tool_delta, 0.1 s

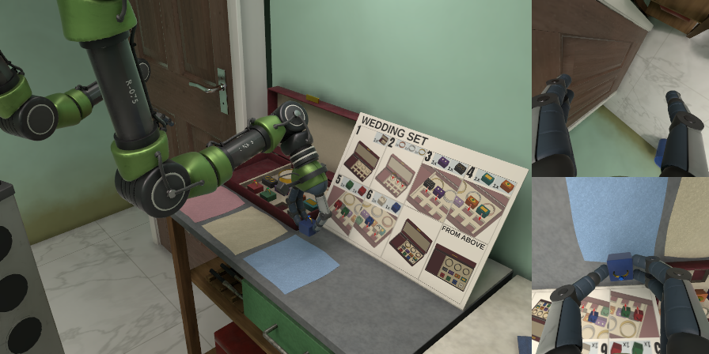R 76 629 946, 0 100 -1, -64 1 76, 29, tips 0 -23 145, 12 23 147, -12 23 147. L -363 609 1396, 24 88 41, -44 48 -76, 126, tips 0 75 145, 12 -74 147, -12 -74 147. Camera 1514, -2 47 88, 100 4 0

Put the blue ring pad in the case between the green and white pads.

R479551498499499501485t500511497i500490497m500492498 L500500500500500500500
